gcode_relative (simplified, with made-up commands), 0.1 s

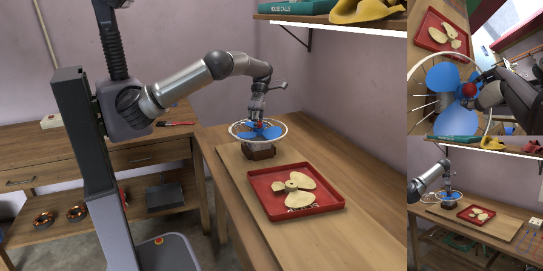R 504 -162 157, 0 0 -100, -78 -62 0, 27, tips 13 12 105, 13 66 105, 6 36 62, -8 34 55. Camera -14 -981 588, 30 85 -44, 92 -38 -9

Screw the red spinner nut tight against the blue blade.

G91 G1 X-0.5 Y-0.3 Z-0.1 A0.0 B0.0 C11.4 S26.6
